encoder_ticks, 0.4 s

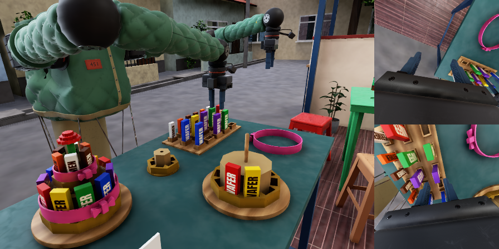R joints 98 13 -100 106 -85 80 7, 629 173 146, -1 0 -100, 100 -8 -1, 34. L joints 97 73 -87 103 -86 99 -143, 716 540 267, 0 0 -100, 12 -99 0, 74. Torso joints 630. Base. Camera 1057 -616 391, -56 76 -34, 81 58 -4
3159,2194,910,3256,1077,2953,2126,34,3155,2880,1054,3219,1067,3171,420,74,630,0,0,2048

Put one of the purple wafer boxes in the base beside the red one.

3150,2190,904,3255,1067,2948,2103,34,3155,2881,1054,3219,1067,3171,420,74,630,0,0,2048
